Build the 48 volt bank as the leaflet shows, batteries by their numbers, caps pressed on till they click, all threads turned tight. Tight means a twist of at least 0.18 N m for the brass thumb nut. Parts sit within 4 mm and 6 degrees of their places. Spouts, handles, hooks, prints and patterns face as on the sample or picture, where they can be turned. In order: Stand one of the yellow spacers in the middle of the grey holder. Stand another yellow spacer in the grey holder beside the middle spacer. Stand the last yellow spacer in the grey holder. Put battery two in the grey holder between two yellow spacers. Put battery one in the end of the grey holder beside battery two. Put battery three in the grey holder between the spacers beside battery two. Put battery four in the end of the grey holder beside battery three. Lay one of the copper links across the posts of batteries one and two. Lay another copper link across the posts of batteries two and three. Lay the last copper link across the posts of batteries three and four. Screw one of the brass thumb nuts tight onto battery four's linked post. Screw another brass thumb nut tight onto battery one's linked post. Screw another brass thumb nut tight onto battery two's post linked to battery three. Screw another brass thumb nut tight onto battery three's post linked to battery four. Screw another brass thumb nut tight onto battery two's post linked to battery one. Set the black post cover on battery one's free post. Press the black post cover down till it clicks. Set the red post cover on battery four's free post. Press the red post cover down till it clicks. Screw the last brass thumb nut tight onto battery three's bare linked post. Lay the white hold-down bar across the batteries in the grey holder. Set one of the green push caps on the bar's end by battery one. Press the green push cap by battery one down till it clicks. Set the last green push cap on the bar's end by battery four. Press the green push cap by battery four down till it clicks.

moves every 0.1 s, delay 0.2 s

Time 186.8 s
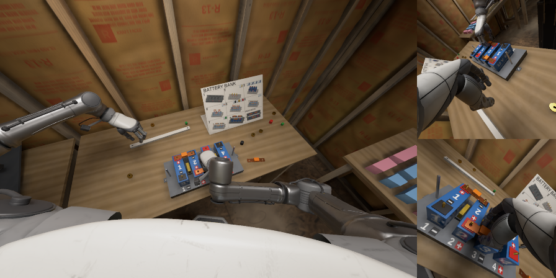C555 R493656316500600500463500593025t515530634i526571635m507571636r489546560e588625275 L407638346500600500400500506028t515472635i526427635m506428635r489457571e350565274 E505555

R501495499r500497507
R501487499r500498507
R504477500t499497500i500504500m500503500r500499505
R511470502r500500504e505490513
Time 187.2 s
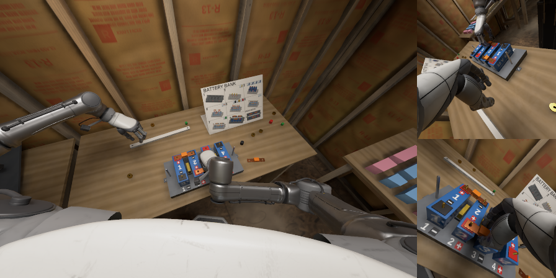C555 R493654316500600500463500593028t515529634i526572635m507573636r489543567e588625276 L407638346500600500400500506028t515472635i526427635m506428635r489457571e350565274 E505555

R523472506500502500500e516487510
R538483511500504500500
R549497515500506500500
R552506515500507500500
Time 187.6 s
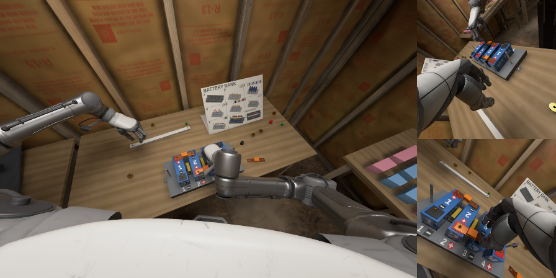C555 R502644319500600500465500594034t515526634i526576635m507576636r489543571e595620278 L407639346500600500400500506028t515472635i526427635m506428635r489457571e351565274 E505555

R551510515500507500500e540486482
R550512515500506500500e538483482
R550513516501506499500e536483480
R551513516501507499500e532483479
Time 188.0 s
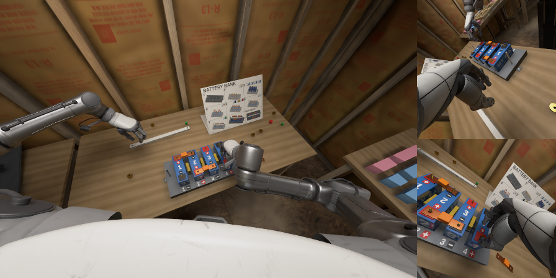C555 R520647325499600499473500596034t515526634i526576635m507576636r489543571e607616272 L407638346500600500400500506028t515472635i526427635m506428635r489457571e350565274 E505555

R551512516500507500500
R551512515500506500500
R551513515501506500500
R550515515501507500500
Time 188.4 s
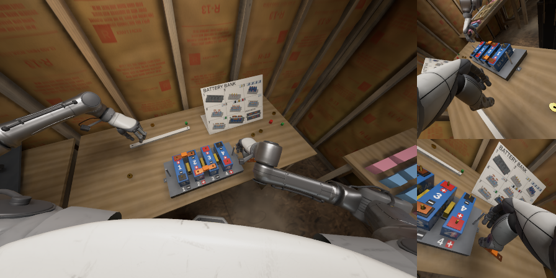C555 R541653332500600499482501598034t515526634i526576635m507576636r489543571e621609264 L407638346500600500400500506028t515472635i526427635m506428635r489457571e350565274 E505555

R547520514500507500500e515488486
R542528513500506500500e509494488
R531532509501504500500e502502490
R518531504
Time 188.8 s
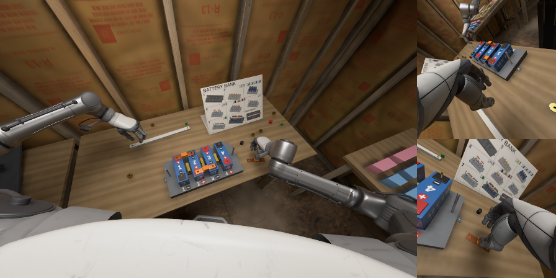C555 R561661339500600499491501600034t515526634i526576635m507576636r489543571e630603256 L407638346500600500400500506028t515472635i526427635m506428635r489457571e350565274 E505555

R506525500
R501518499
R500511499
hold
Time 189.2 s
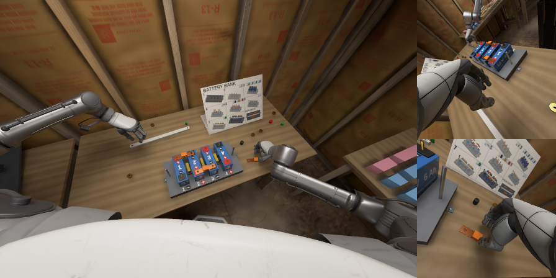C555 R567672341499600500494500600034t515526634i526576635m507576636r489543571e630605252 L407638346500600500400500506028t515472635i526427635m506428635r489457571e350565274 E505555

hold
R501499499500501500500
hold
hold
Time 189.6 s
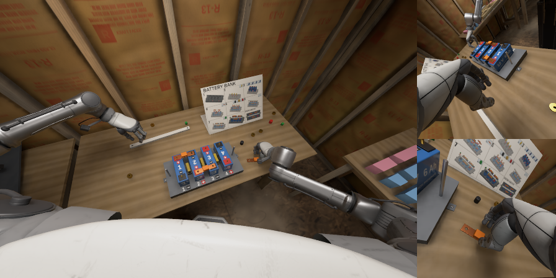C555 R568674341500600500494500600034t515526634i526576635m507576636r489543571e628606251 L407638346500600500400500506028t515472635i526427635m506428635r489457571e350565274 E505555

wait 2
R500507499
R500515498500501500500
R501518498
R501514499t500502500i500498500m500497500
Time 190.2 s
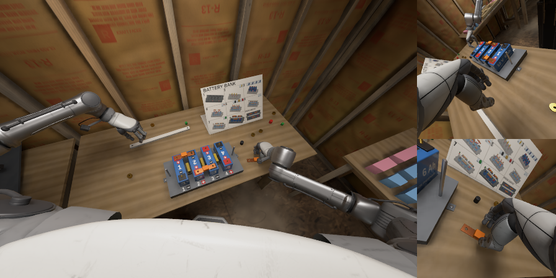C555 R568675341500600500495500600034t515526634i526576635m507576636r489543571e628607251 L407638346500600500400500506028t515472635i526427635m506428635r489457571e350565274 E505555

R500508499t501506500i500495500m500494500
R500504499
Rt501505500i500495500m500494499
Rt501504500i500495500m500494499
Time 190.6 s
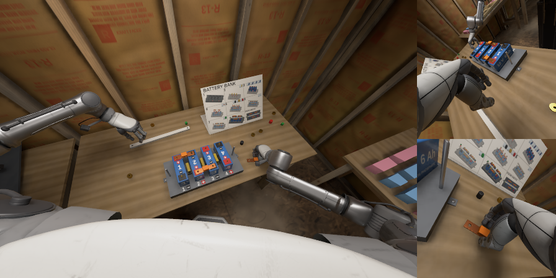C555 R568682341500600500496500600030t515528634i526574635m507573636r489543571e625610250 L407638346500600500400500506028t515472635i526427635m506428635r489457571e350565274 E505555

Ri500495500m500494500
Rt500499500i500495500m499500500
Rt500504499i500499499m499498499
Rt501512497i499496499m499495498r500500498
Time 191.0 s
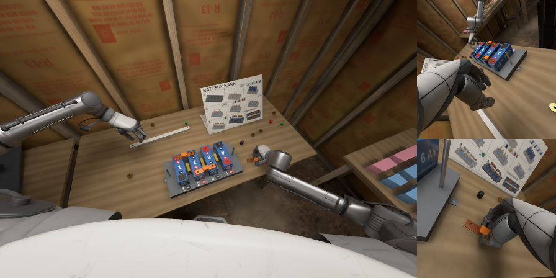C555 R568682341500600500496500600020t515532634i526568636m507567636r489543571e625610250 L407638346500600500400500506028t515472635i526427635m506428635r489457571e350565274 E505555

Rt502520494i498493497m500491496r500500497
Rt502521493i498491497m500490496r500500497
Rt502520494i499490497r500500497
R501498499t502519494i499490497r500500497
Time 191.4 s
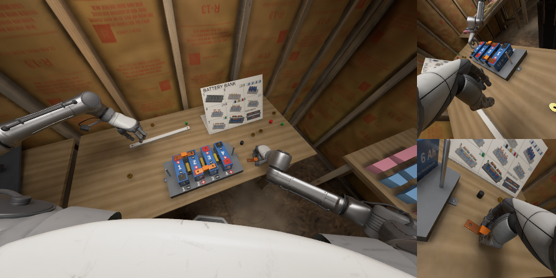C555 R568682341500600500496500600018t516533634i526567635m506567635r489543570e625610250 L407638346500600500400500506028t515472635i526427635m506428635r489457571e350565274 E505555

R501491499t501519494m499490496r500500497
R501482499t501520494r500501497e507490506
R500467499t501520494r500501497e511484508
R499455499t501520494r500501497e514480510
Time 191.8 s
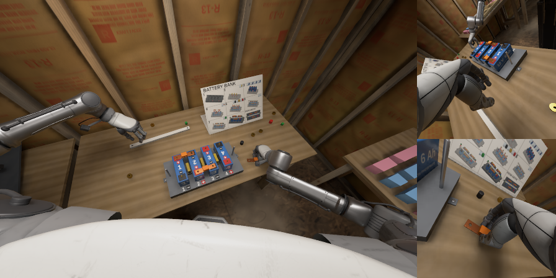C555 R568680341500600500496500600017t516534634i526567635m507567635r489543565e627609250 L407638346500600500400500506028t515472635i526427635m506428635r489457571e350565274 E505555

R494448500500499500500t501520494r500501497e512479514
R486447501500498500500t501520494e508481520
R472453502500496500500t501520494r500501498
R459462504499493500500t501520493r500502499
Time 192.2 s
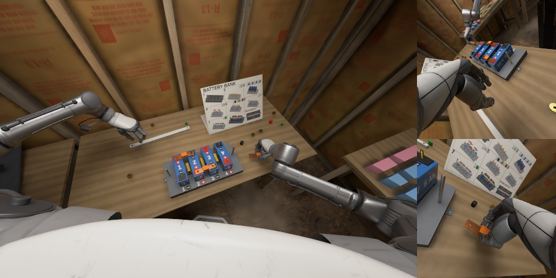C555 R566662341500600500495500600017t516534634i526567635m506567635r489545562e632601255 L407638346500600500400500506028t515472635i526427635m506428635r489457571e350565274 E505555

R451471506499492500500t501520493
R447477506500492500500t501520493
R446479506500492500500t501519494e470507541
R446480505500492500500t501519494e468504542
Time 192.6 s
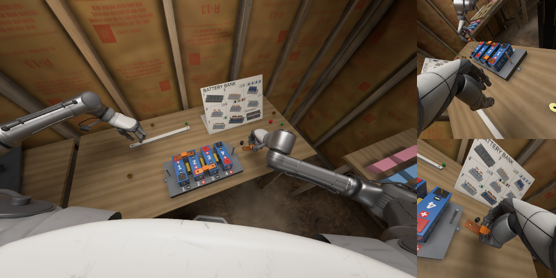C555 R551648343500600500487500599017t516534634i526567635m506567635r489547560e627601266 L407638346500600500400500506028t515472635i526427635m506428635r489457571e350565274 E505555

R447479506500492500500t501519494e465503541
R447480506500493500500t500519494e462502539
R447483506500493501500t500519494e460500537
R447488505500492501500t500519494
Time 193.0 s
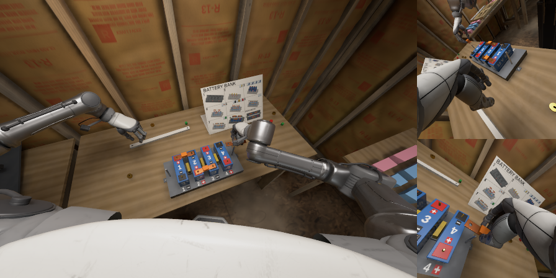C555 R529640346500600500476500597017t516534634i526567635m506567635r489547560e614604282 L407638346500600500400500506028t515472635i526427635m506428635r489457571e350565274 E505555

R455502504500494500500t500519494
R466516503500496500500t500519494
R482527501t500519494
R495530499501499501500t500519494m500490496
